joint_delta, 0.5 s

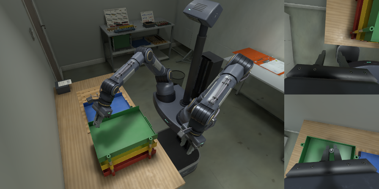R joints -36 51 -10 57 -19 52 18, 652 63 297, 50 15 -85, 28 -96 0, 13. L joints 28 -14 3 114 -16 64 -21, 302 381 280, 14 0 -99, 0 -100 0, 40. Torso joints 486. Base. Camera 680 663 977, -34 -68 -65, -90 44 0

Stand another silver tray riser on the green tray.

R429618509370486476534487 B500500500
